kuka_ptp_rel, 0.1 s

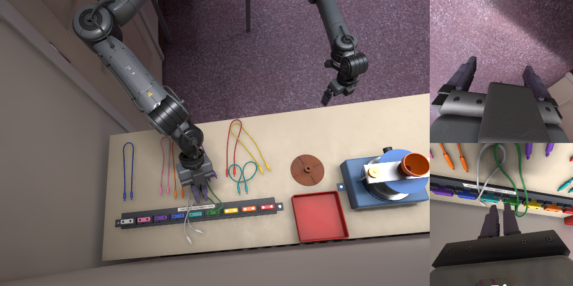R joints 79 70 -94 89 -43 -26 101, 611 -522 850, 59 -22 -78, 9 97 -21, 14. L joints 5 -1 -17 89 6 -94 12, 444 130 629, 0 0 -100, 0 -100 0, 94. Torso joints 338. Base. Camera 791 -454 1638, -37 5 -93, 43 89 -12

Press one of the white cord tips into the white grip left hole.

R: PTP_REL {A1 1.19, A2 1.18, A3 -0.60, A4 -0.40, A5 0.10, A6 2.24, A7 -12.95}
